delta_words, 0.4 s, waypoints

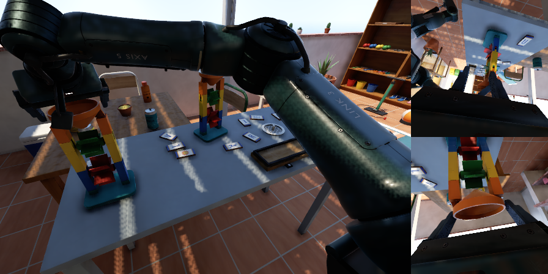R -297 166 360, -44 72 54, -78 -1 -62, 110. L -434 182 218, 67 68 30, -41 0 91, 44. Base. Head -23 34. Camera 441, 0 56 83, 100 0 0

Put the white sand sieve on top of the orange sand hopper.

R right 21 up 40 near 20 tipaway 0 L right 0 tipaway 0 B500500500
